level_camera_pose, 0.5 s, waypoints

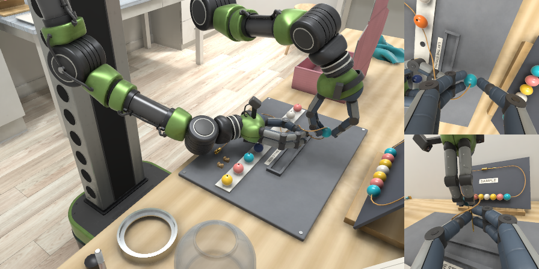R 231 457 630, 96 0 -29, -29 0 -96, 0, tips 0 -7 145, 12 8 147, -12 8 147. L 289 436 621, 1 100 0, 91 -1 -42, 16, tips 0 17 145, 12 -17 147, -12 -17 147. Base. Camera 523, 0 59 81, 100 0 0
R558614408596500471471500404000t500500500i500500500m500500500 L572609405501600500591499458016t500500500i500500500m500500500 B500500500

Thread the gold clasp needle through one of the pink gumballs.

Rt500507497i500494498m500494498 L575611411501600500591500458002t500496499i500503499m500503499
